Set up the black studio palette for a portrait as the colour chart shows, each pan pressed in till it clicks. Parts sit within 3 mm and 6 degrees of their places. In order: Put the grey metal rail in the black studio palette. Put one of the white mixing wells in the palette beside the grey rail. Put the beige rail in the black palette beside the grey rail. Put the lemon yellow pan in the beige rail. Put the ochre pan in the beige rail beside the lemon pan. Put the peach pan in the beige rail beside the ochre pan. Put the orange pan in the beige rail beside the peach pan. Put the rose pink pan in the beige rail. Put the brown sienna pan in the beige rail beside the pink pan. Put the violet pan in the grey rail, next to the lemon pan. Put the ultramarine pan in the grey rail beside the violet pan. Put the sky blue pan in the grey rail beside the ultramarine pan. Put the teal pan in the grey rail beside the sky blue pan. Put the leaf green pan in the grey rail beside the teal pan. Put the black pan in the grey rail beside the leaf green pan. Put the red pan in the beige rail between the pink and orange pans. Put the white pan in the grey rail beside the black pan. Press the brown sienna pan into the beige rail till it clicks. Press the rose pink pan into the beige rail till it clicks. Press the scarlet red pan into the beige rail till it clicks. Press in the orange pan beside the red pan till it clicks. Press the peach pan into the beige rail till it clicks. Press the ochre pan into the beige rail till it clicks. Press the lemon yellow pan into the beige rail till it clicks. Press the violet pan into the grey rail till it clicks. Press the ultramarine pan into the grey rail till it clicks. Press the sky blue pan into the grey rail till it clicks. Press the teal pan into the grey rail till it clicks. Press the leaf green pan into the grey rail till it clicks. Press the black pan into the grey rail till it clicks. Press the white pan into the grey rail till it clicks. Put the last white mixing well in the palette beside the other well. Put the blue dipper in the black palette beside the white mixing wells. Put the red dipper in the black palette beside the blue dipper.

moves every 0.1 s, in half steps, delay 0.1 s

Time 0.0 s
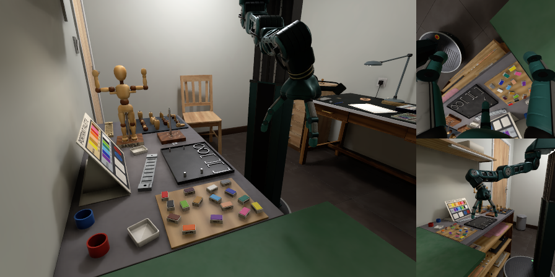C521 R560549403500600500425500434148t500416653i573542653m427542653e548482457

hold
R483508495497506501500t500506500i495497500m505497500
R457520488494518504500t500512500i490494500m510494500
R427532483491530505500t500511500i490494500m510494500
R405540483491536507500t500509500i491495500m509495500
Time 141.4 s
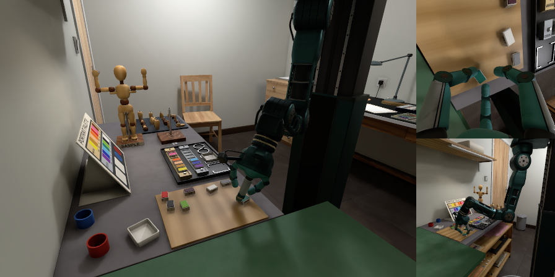C521 R523590389478594527537483591032t500477652i522513652m479512652e574554443

Rt500503500i496498500m504498500
Ri496498500m501499500
Rt500501500i499499500m502499499
Rt500504498i496498498m506496497
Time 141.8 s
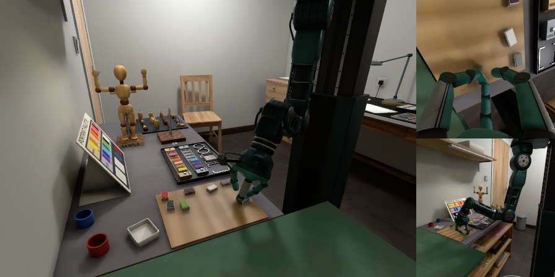C521 R523591388478594526537483591025t500480652i518510652m480511653e574554443

Rt500507497i492496496m511494495
Rt500508496i492495495m512493494
hold
Ri498499499
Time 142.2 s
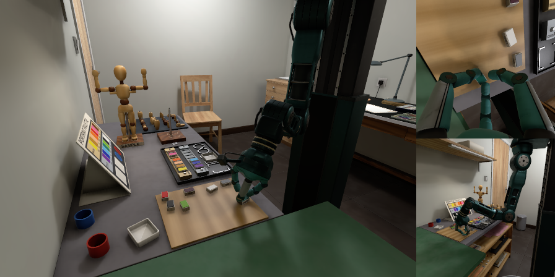C521 R523591389478594526537483591020t500480652i510506648m481511653e574554443

hold
R500498500
R500484500
R498470504500502500500
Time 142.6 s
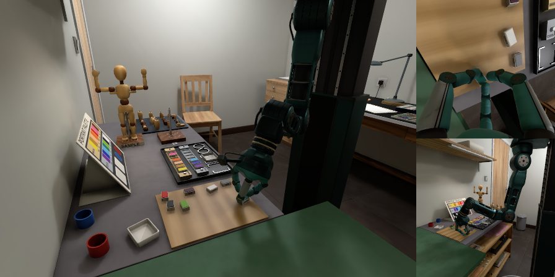C521 R523590389478594527537483591019t500480652i509505648m481511653e574554443

R488466517500504500500
R479472534500506500500
R461480559500508500500
R448484580500510500500
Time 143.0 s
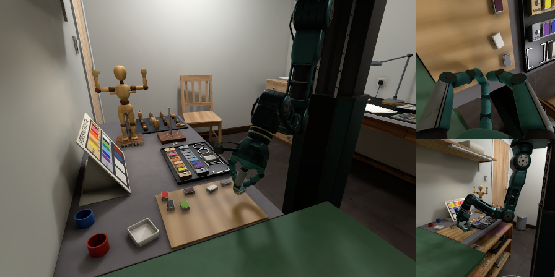C521 R519584395479594527541483590019t500480652i509505648m481511652e573554444

R440486592500512500500
R441490594502512501500
R440494594502510501500
R440498592502510501500
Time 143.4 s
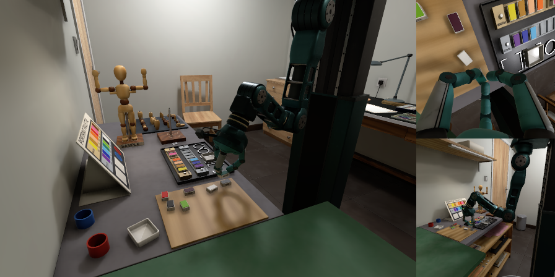C521 R507582414482594528548483586019t500480652i509505648m481511652e573555449

R440498594500510500500
R440500592500510500500
R440502594502510501500
R440506592502510501500
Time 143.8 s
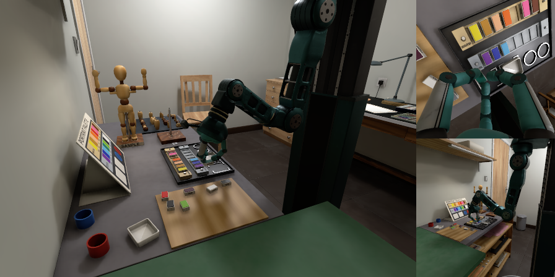C521 R495582433484594529554483583019t500480652i509505648m481511652e569554451

R441508590502512501500
R445510585502512501500
R455512568502510501500
R468514547500506500500
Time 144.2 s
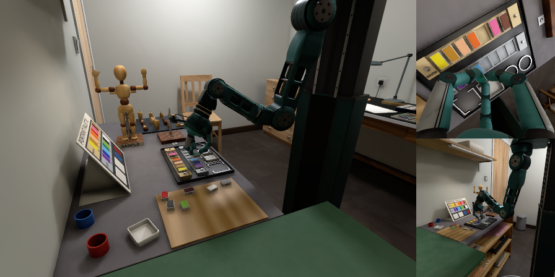C521 R484584450486594531560483578019t500480652i509505648m481511652e562553453

R484520526500504500500
R493522510
R500516500
hold
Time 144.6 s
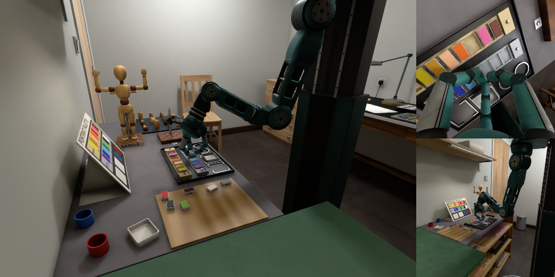C521 R482588454487594531561483577019t500480652i509505648m481511652e562553454

hold
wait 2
R502502501
R501504503
R501508503
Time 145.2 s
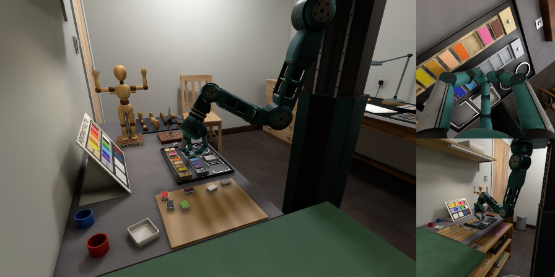C521 R482588454487594531561483577019t500480652i509505648m481511652e562553454

R499508502
R500510500
R500508500m511494495
Rt500505497i503502501m507496496
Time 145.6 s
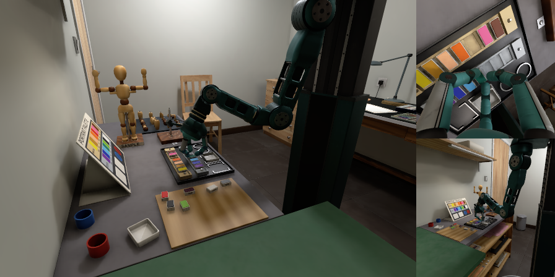C521 R482590454487594531561483577019t500480652i509505648m481511652e563553454

R503500499t500498500i509505504m501500499
R500498500t500494500i513508504m496502500
R500496500t500493501m495503501
R500496500m495503501
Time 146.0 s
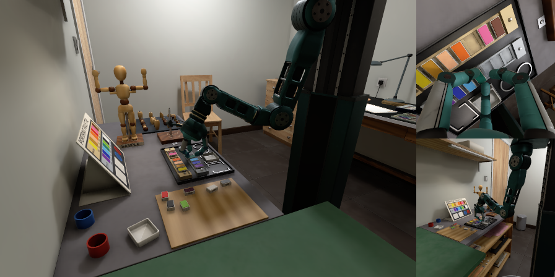C521 R482590454487594531561483577030t500476652i519511651m480512652e563553454

Rt500498500i503502501
R500498500
hold
hold
hold
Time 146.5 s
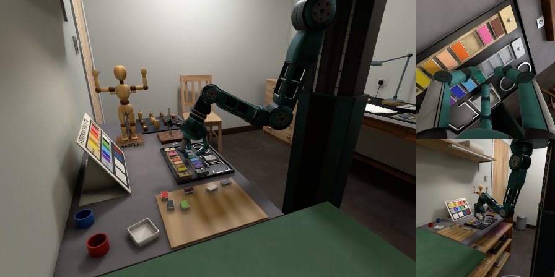C521 R482589454487594531561483577038t500472652i523514653m476514653e563553454

R501482498500498500500
R501466494500490500500
R501464478500474500500
R502474461500456500500
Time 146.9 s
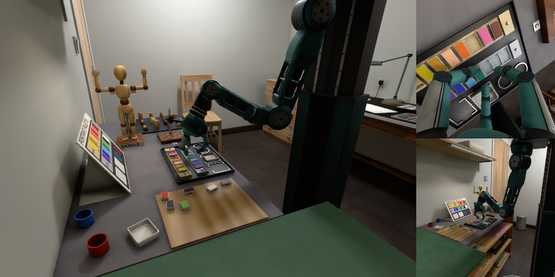C521 R482584452484594530555483582038t500472652i523514653m476514653e561553454

R501482437500440500500
R499488421500432500500
R499494406500430500500
R500500400500430500500
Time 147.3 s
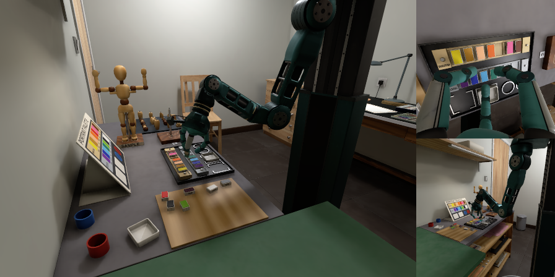C521 R482582437472594520514483598038t500472652i523514653m476514653e559552452

R500502395500428500500
R501504393498430499500
R500506391499432497500
R500508391499436497500
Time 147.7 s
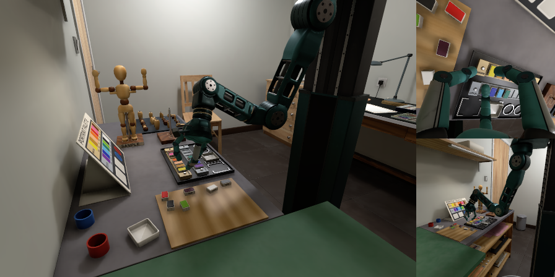C521 R482582418466594507471483594038t500472652i523514653m476514653e555551448

R499506388500438500500
R500508391500444500500
R499508393498450499500
R498508403498458499500
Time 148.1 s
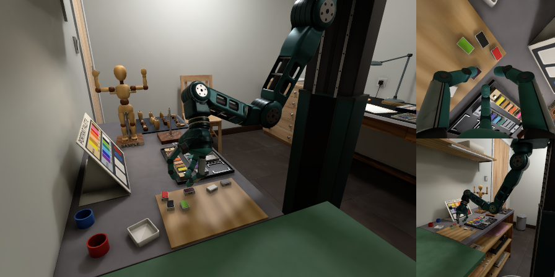C521 R481584392467594492432483571038t500472652i523514653m476514653e545545437

R498506425498472499500
R500504450500482500500
R500502474
hold
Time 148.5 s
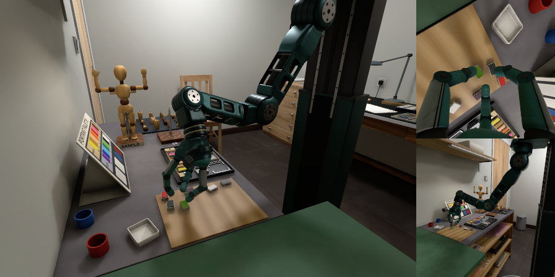C521 R481585380469594487422483560038t500472652i523514653m476514653e541541431

hold
hold
hold
hold
R500518500
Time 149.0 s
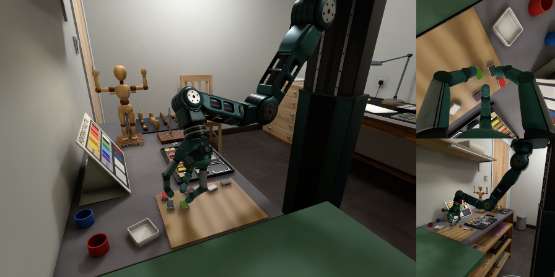C521 R481585380469594486422483560038t500472652i523514653m476514653e541541431

R500534500t500502500i497499500m503498500
R500534500t500508500i496497500m505497500
R498518499t500504501i495497500
Rt500504500i495497500m505497500
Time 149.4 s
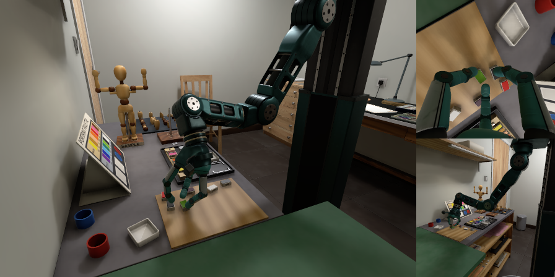C521 R481590380469594487422483560031t500477652i521512653m479512653e541541432

R500502500i498499499m502499499
Rt500505498i495497497m506496497
Rt500508497i492495496m510494495
Rt500509497i491495496m511493495
